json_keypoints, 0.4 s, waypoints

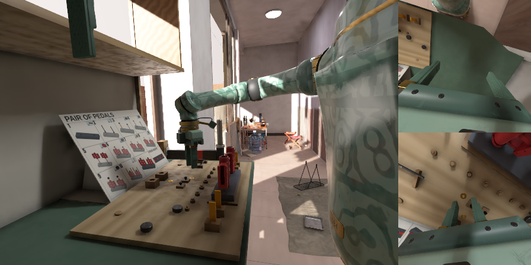R 507 -310 871, -1 1 -100, -66 75 1, 30. L 460 268 1141, 0 0 -100, 0 100 0, 110. Base. Camera 299 397 1078, 24 -96 -13, -97 -24 -5
{"right": {"points": [508.4, -310.2, 990.5, 523.8, -328.2, 870.3, 491.0, -290.8, 870.8]}, "left": {"points": [460.1, 268.0, 1261.3, 460.0, 332.9, 1141.3, 460.1, 202.9, 1141.3]}, "base": [0.0, 0.0, 0.000]}

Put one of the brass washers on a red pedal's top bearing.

{"right": {"points": [509.5, -310.8, 946.3, 526.7, -328.6, 826.3, 492.8, -292.3, 826.3]}, "left": {"points": [460.0, 268.2, 1261.3, 459.9, 333.1, 1141.2, 460.0, 203.1, 1141.3]}}
